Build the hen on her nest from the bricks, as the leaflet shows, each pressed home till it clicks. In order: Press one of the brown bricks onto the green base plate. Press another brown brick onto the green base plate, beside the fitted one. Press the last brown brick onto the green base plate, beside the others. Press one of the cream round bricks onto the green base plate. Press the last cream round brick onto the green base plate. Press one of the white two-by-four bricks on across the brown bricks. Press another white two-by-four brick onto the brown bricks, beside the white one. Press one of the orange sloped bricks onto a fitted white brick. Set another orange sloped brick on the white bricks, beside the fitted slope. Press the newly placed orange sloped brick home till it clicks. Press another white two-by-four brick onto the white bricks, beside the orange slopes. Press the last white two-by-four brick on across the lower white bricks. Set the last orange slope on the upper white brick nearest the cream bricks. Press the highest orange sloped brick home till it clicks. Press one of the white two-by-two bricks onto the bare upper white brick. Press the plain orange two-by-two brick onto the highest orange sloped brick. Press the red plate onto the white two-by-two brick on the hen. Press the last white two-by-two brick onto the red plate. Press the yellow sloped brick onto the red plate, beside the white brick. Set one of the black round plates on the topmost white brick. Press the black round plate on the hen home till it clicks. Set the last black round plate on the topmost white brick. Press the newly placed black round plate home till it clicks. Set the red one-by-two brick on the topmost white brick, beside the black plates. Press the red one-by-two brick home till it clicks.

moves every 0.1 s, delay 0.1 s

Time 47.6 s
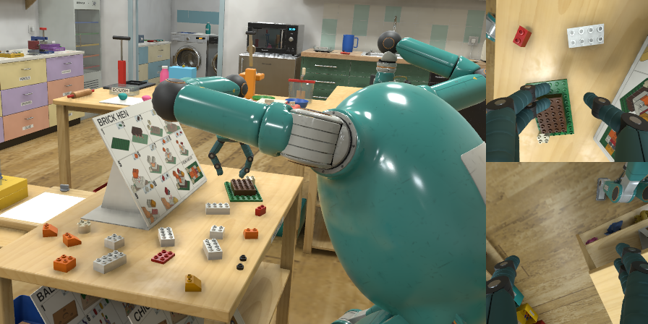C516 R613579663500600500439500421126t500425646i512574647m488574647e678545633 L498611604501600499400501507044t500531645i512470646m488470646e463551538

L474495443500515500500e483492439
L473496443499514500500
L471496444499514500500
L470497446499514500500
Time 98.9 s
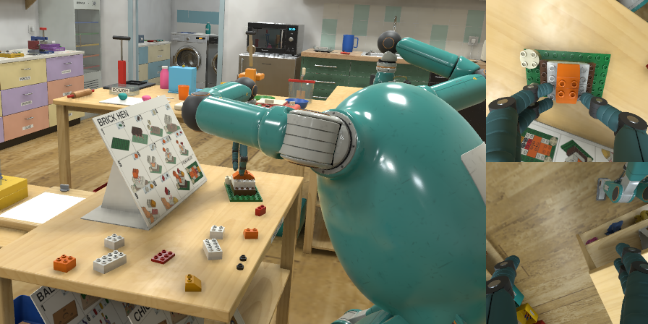C516 R613579663500600500439500421126t500425646i512574647m488574647e678545633 L506615629500600497514497401037t500527644i512473646m488473646e479560561

L500497508505500501500
L499499510506500501500
L499499510506500501500
L499500510506500501500
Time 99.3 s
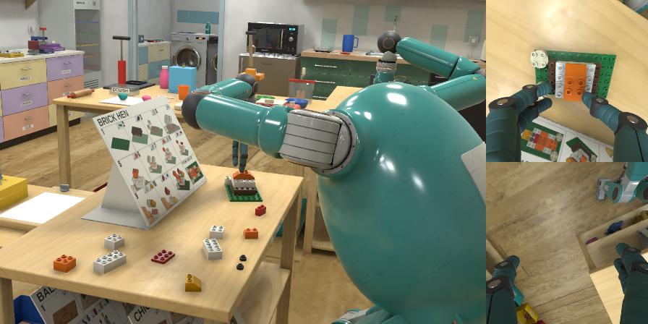C516 R613579663500600500439500421126t500425646i512574647m488574647e678545633 L506613632499600503514503401040t500529645i512472647m488472647e479559561

L500501509505500500500
L500503505503500500500
L500506502
L500510500
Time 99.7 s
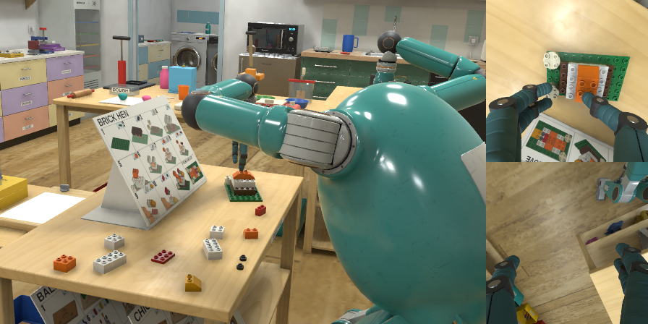C516 R613579663500600500439500421126t500425646i512574647m488574647e678545633 L505613636499599510514510401040t500529645i512472647m488472647e479560561

L500514499
Lt500500501
hold
Lt500502502
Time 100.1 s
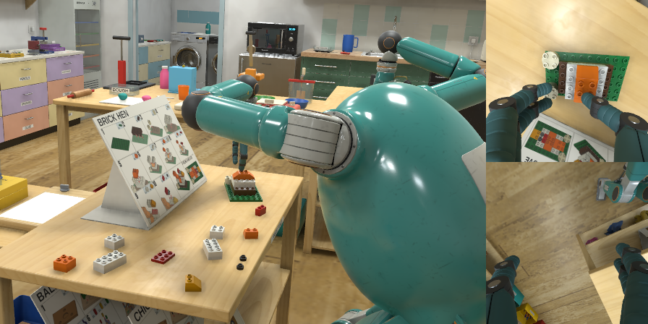C516 R614579663500600500439500421126t500425646i512574647m488574647e678545633 L506614635498600509513510401038t500528644i512472647m488472647e479560561

hold
Lt500503503
L500513501
L500514501
L500515501
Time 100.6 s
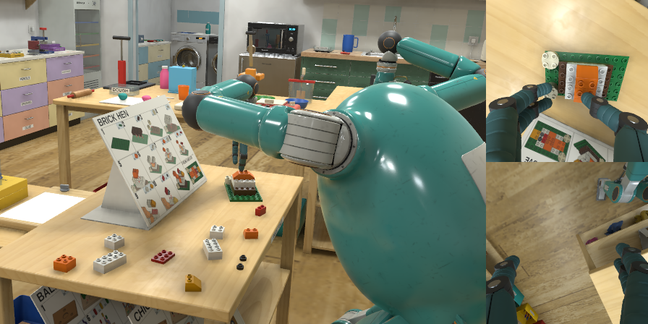C516 R614579663500600500439500421126t500425646i512574647m488574647e678545633 L506613635498600509513509401039t500528645i512472647m488472647e479560561

Lt500504503
hold
L500515501502500500500t500505503
hold
L500514501
L500507501t500505502
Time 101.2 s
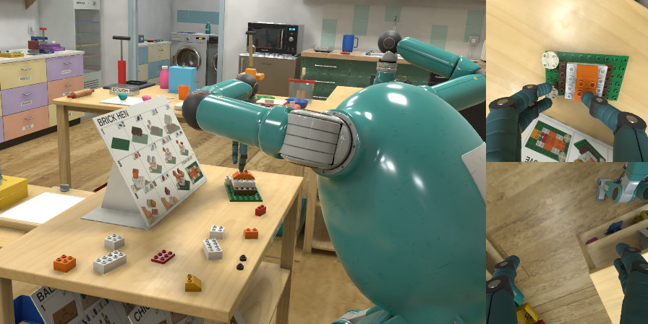C516 R614579663500600500439500421126t500425646i512574647m488574647e678545633 L505613635499600509513509401039t500528646i512472647m488472647e479560561

L500500502
L500495501t500505502
L500491500t500504501
L499486499t500499499
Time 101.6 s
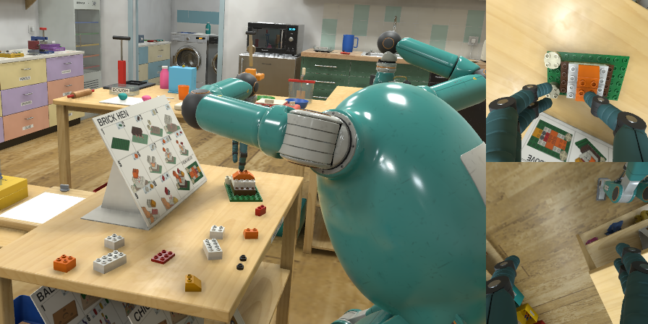C516 R613579663500600500439500421126t500425646i512574647m488574647e678545633 L505612636499600510513510401043t500533648i512472647m488472647e479559561

L498484496t500499498i500497500m500497500
L493487483500497500500t500507498i500489500m500489500
L488492469500492500500t500517499i500481500m500481500
L483495459500485500500i500483500m500483500
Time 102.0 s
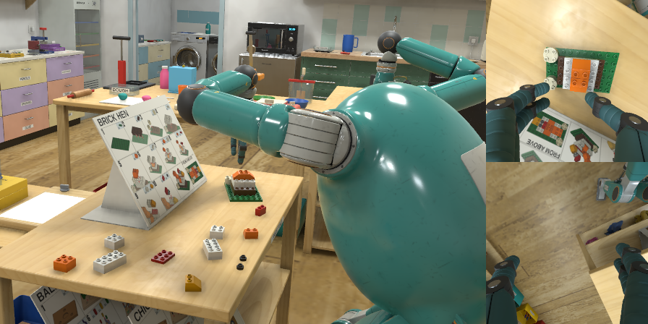C516 R614579663500600500439500421126t500425646i512574647m488574647e678545633 L503606631498599510517511402053t500536646i512466647m488466647e476556558

L482497457499478499500t500510500
L482499456498469499500
L483500456498463499500
L482500456499460499500
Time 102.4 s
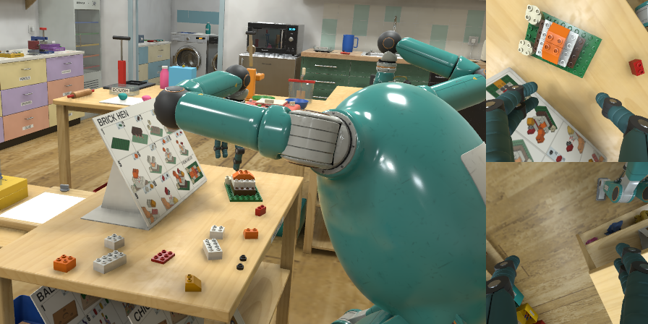C516 R613579663500600500439500421126t500425646i512574647m488574647e678545633 L496605612495600508552510415079t500549646i512452647m488452647e466556543

L482501456499458498500
L482501456498458498500
L482501455498458498500e488495461
L482501456499458498500e490493458
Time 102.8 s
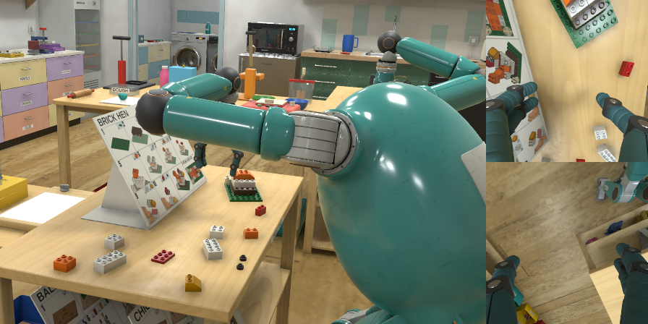C516 R613579663500600500439500421126t500425646i512574647m488574647e678545633 L489605592493600503592507461080t500549646i512452647m488452647e459555527

L482501456500458498500
L482502457500459498500
L481503456500458498500
L482504456500459498500
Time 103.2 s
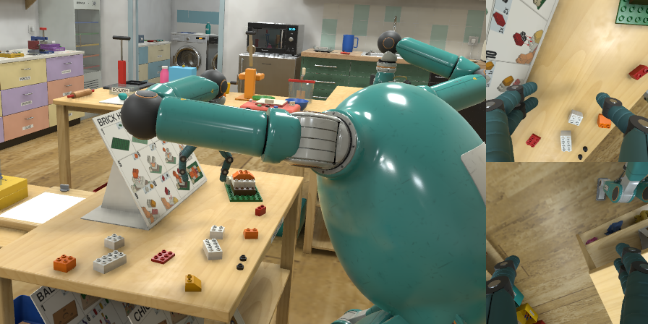C516 R613579663500600500439500421126t500425646i512574647m488574647e678545633 L481606573495600500597505523080t500549646i512452647m488452647e455553507

L482505456500459498500
L482507456500458499500
L482510458500459499500e513488450
L484514463501459499500e515489456
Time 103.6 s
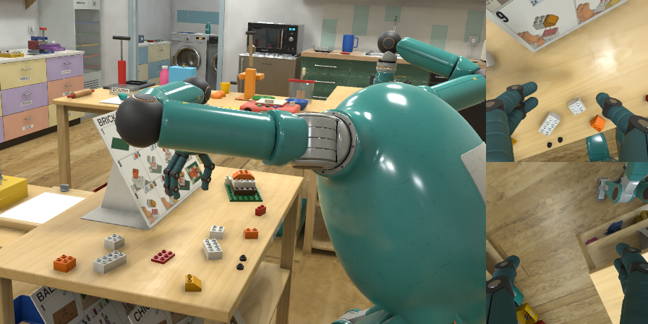C516 R613579663500600500439500421126t500425646i512574647m488574647e678545633 L474608554498600498566502575080t500549646i512452647m488452647e458551484

L487517468501460499500
L491520479501466499500
L494521488501473500500
L498518495501481500500
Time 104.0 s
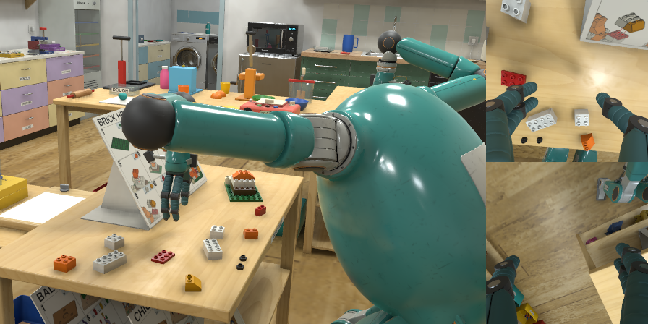C516 R613579663500600500439500421126t500425646i512574647m488574647e677545633 L469616542500600500516500599080t500549646i512452647m488452647e464548468

L499511499500489500500
L500505500500495500500
L500502500
hold
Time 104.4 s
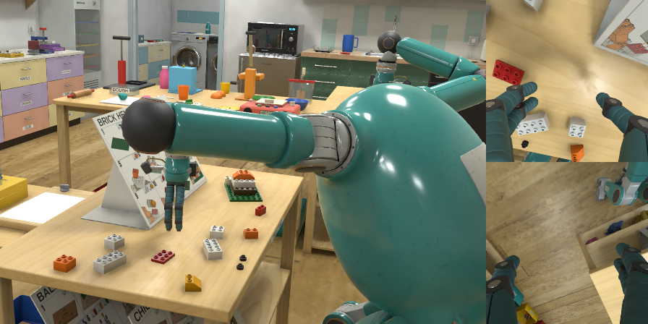C516 R613579663500600500439500421126t500425646i512574647m488574647e677545633 L469620541500600500501500600080t500549646i512452647m488452647e464550467

hold
B499500501
B497495509
B495487523
B493479536
B492477540
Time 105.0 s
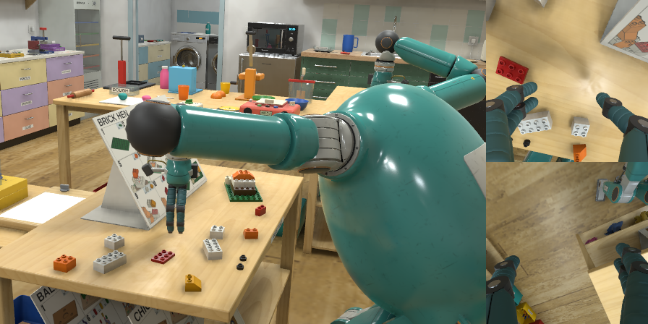C516 R611578664500600500442500419126t500425646i512574647m488574647e677545637 L471621538500600500498500600080t500549646i512452647m488452647e469550464

B493480535
B496487522
B498494511
B496492514
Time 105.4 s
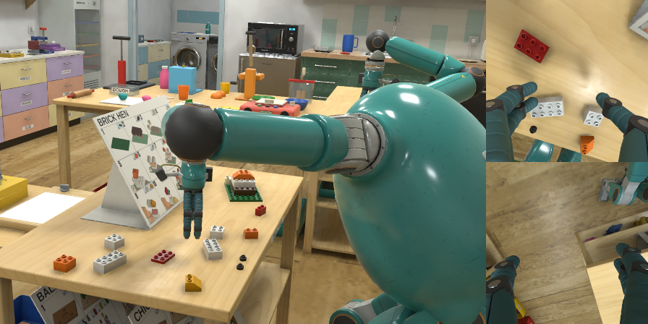C516 R606579671500600500450500413126t500425646i512574647m488574647e673545650 L479620531500600500488500599080t500549646i512452647m488452647e484550457

B492485528
B489478539
B489478538
B492483529
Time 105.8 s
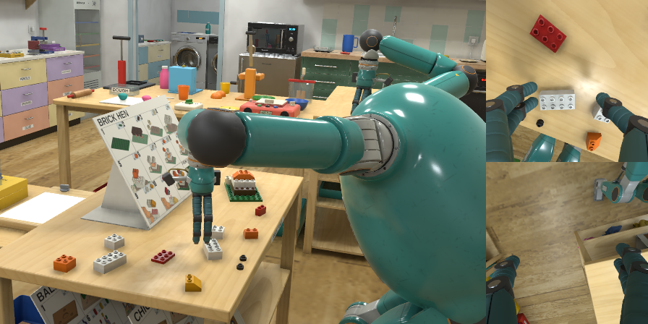C516 R602579675500600500457500410126t500425646i512574647m488574647e670545659 L485620526500600500481500598080t500549646i512452647m488452647e496550452

B497492514
hold
hold
hold
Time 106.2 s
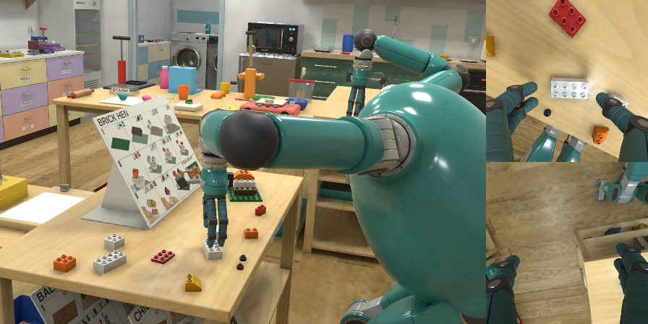C516 R598579678500600500462500408126t500425646i512574647m488574647e668545666 L490620523500600500476500597080t500549646i512452647m488452647e505550450

hold
hold
hold
L501506502
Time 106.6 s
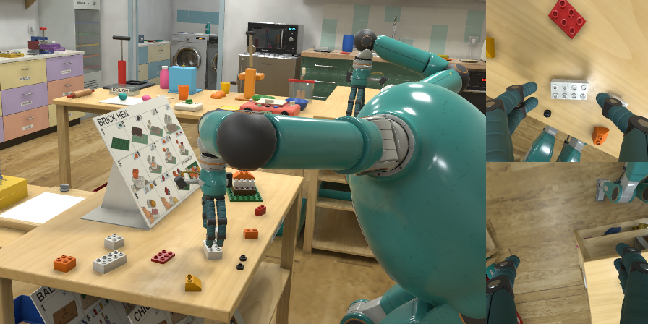C516 R598579677500600500461500408126t500425646i512574647m488574647e668545665 L490620522500600500476500597080t500549646i512452647m488452647e504550450

L503513504500499500500t500499500
L503517503t500496500i500502500m500502500
L501517502m500503500
L500514501t500496500i500504500m500504500
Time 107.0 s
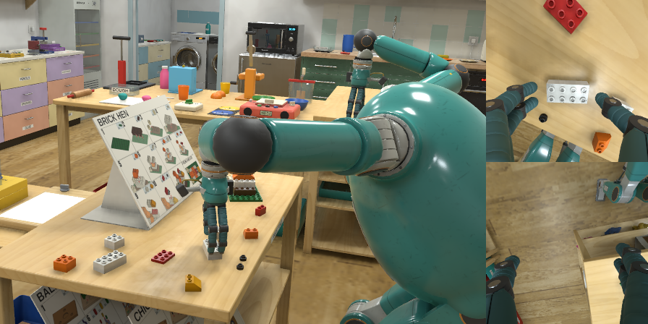C516 R598579677500600500461500408126t500425646i512574647m488574647e668545665 L491626524500600500475500597077t500547646i512453647m488453647e503552451

L500509500i500504500m500504500
Lt500502500i500500499m500500499
L500501500t500494499i500505499m500506499
Lt500498500i500503500m500503500
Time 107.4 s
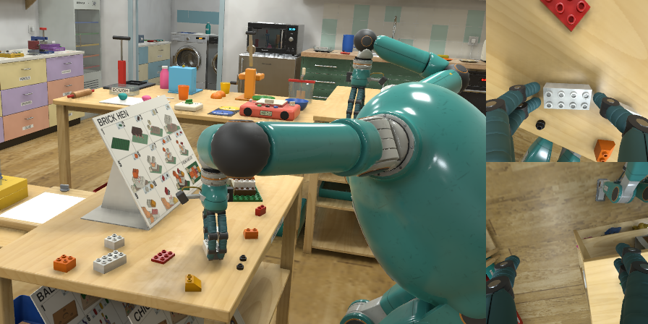C516 R598579677500600500461500408126t500425646i512574647m488574647e668545665 L491629524500600500475500597072t500545646i512456647m488456646e502554452

Lt500496499i500505500m500505500
Lt500495500i500505500m500505500
Li500505500m500505500
Lt500499500i500505500m500505500
Lt500495500i500504500m500504500
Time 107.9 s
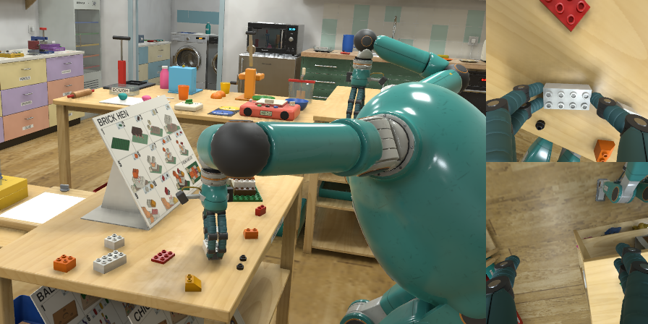C516 R598579677500600500461500408126t500425646i512574647m488574647e668545665 L491629524500600500475500597061t500540645i512462646m488462646e502554452

Lt500485498i500510499m500510499
Lt500475494i500516497m500517497
Lt500474494i500518497m500518497
Lt500474493i500520496m500521496
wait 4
L500500501
hold
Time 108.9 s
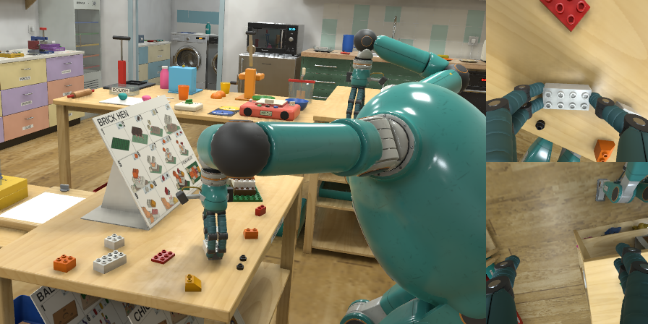C516 R598579677500600500461500408126t500425646i512574647m488574647e668545665 L491629524500600500475500597057t500537645i512462646m488463646e502554452

L499500500
hold
L500500500
L500498500
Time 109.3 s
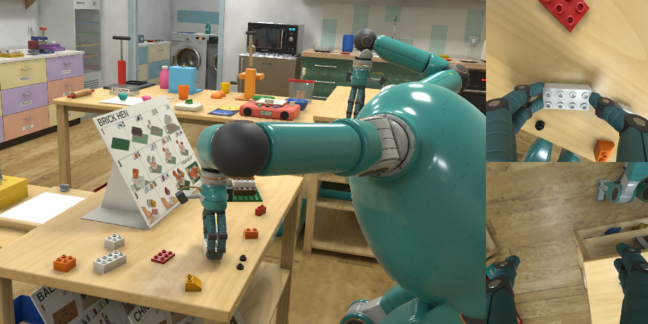C516 R598579677500600500461500408126t500425646i512574647m488574647e668545665 L491629524500600500475500597057t500537645i512462646m488463646e502554452

L501488501
L501475504500499500500
L503465518500495500500
L506462534500491500500
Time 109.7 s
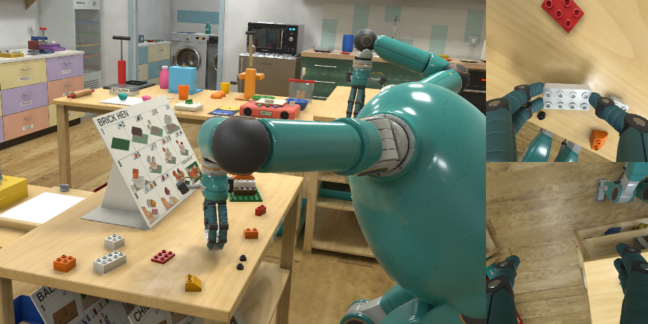C516 R598579677500600500461500408126t500425646i512574647m488574647e668545665 L491622525500600500473500596057t500537645i512462646m488463646e502552452

L508471548500486500500e473500544
L509481557500482500500
L510488560500479500500
L511491562500477500500
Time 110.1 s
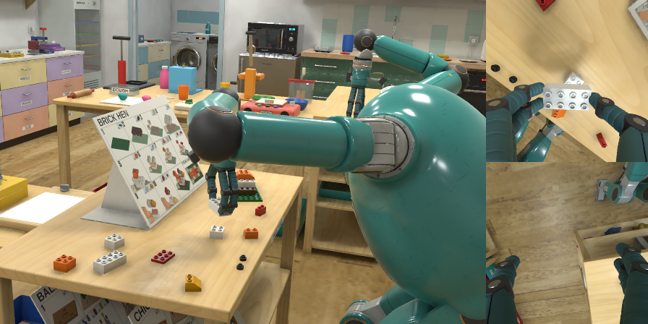C516 R598579677500600500461500408126t500425646i512574647m488574647e668546665 L494610547500600500452500588057t500537645i512462646m488463646e492552469

L511495562500477500500
L511496563500477500500
L510497562500477500500e498497565
L510498561501477500500
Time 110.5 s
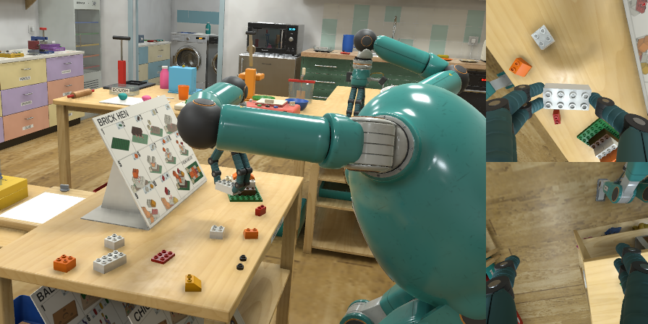C516 R598579678500600500461500408126t500425646i512574647m488574647e668546665 L498608574500600499425501567057t500537645i512462646m488463646e484555498

L511499562501477501500
L511501561500477500500
L510499561501477500500
L510500562501477501500
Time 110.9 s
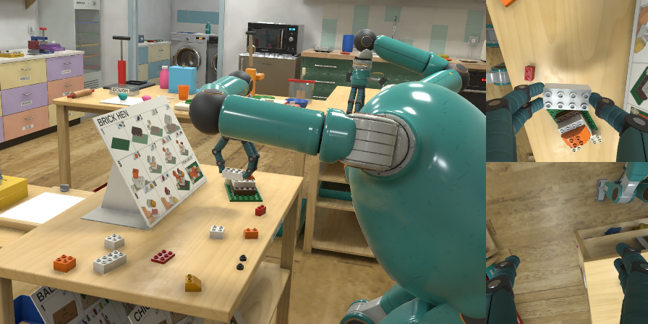C516 R598579677500600500461500408126t500425646i512574647m488574647e668545665 L502608601500600498407501537057t500537645i512462646m488463646e487554525

L510501561501477501500
L510502559501477500500
L508503551501480500500
L506504541501483500500
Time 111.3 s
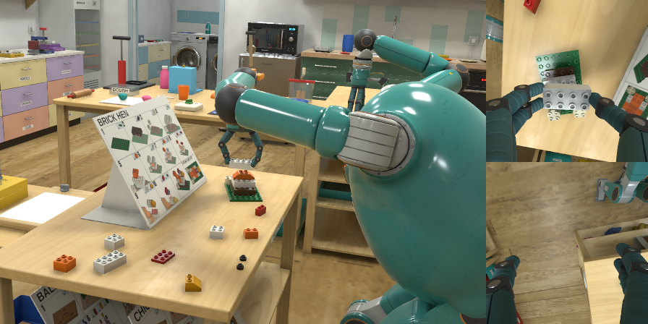C516 R598579678500600500461500408126t500425646i512574647m488574647e668545665 L506608627501600498400501504057t500537645i512462646m488463646e499553551

L504505528501488501500
L502506517501493501500
L500504507501497500500
hold
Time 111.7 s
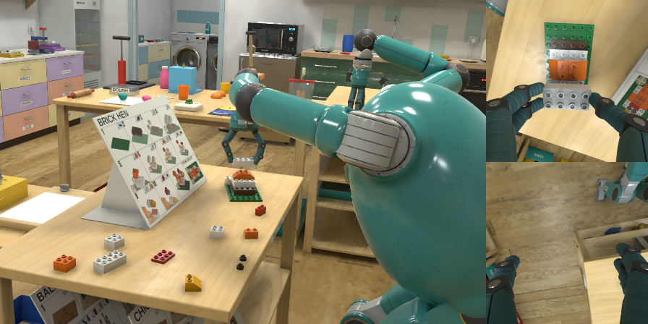C516 R598579678500600500461500408126t500425646i512574647m488574647e668545665 L507611637500600498401500488057t500537645i512462646m488463646e510554563

hold
hold
L499505500501500501500
L499510500
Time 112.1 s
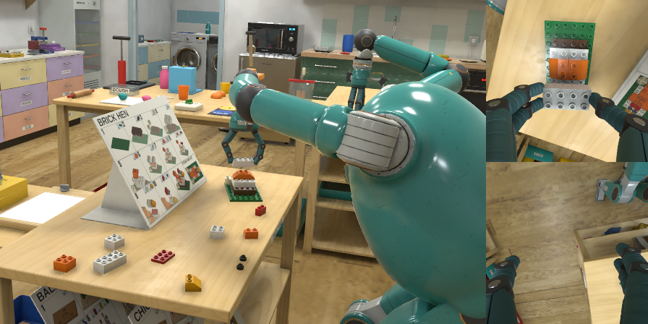C516 R598579677500600500461500408126t500425646i512574647m488574647e668545665 L507611638500600499401500488057t500537645i512462646m488463646e511555564

L499512500
L500511499
L499510498
L499508498
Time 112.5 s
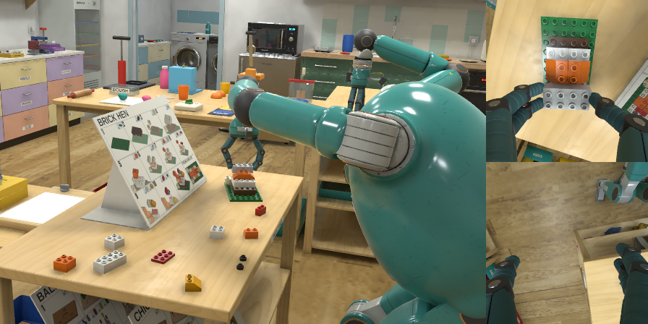C516 R598579678500600500461500408126t500425646i512574647m488574647e668545665 L507616637500600499401500488057t500537645i512462646m488463646e510557563

L500505499
L501502500
L501504500
L501507499500500500500
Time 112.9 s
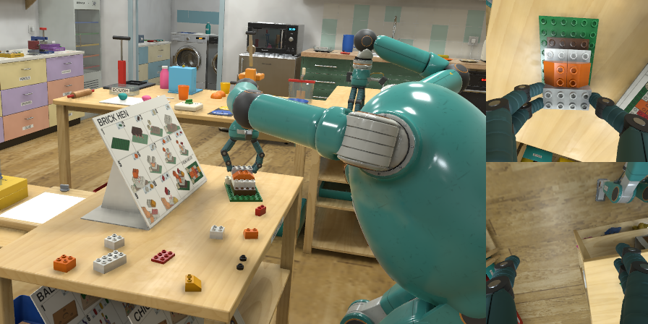C516 R598579677500600500461500408126t500425646i512574647m488574647e668545665 L507617637500600500401500488057t500537645i512463646m488463646e509558562

L502510498501500500500
L502514497
hold
L502514498499500499500
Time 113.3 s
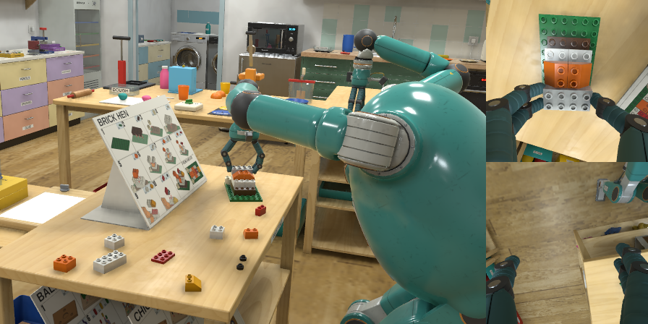C516 R599579677500600500461500408126t500425646i512574647m488574647e668545665 L507618637499600502401500488057t500538645i512464646m488464646e508558561

hold
hold
L500507499498500500500
L500502501497500500500
L500501501
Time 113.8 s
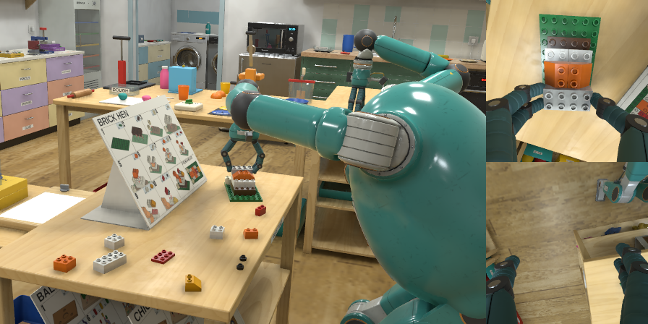C516 R598579677500600500461500408126t500425646i512574647m488574647e668545665 L507617637500600501401500488057t500538645i512464646m488464646e508558561

L501502500
hold
L502502499
L502504499
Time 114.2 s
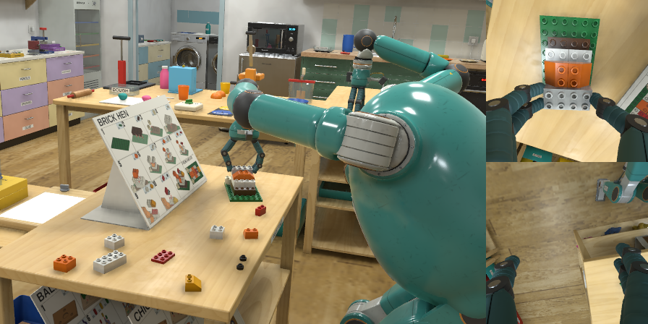C516 R598579677500600500461500408126t500425646i512574647m488574647e668545665 L507617637500600500401500488057t500538645i512464646m488464646e509558563

L501506499
L501510498501500500500
L502513497
L502511497
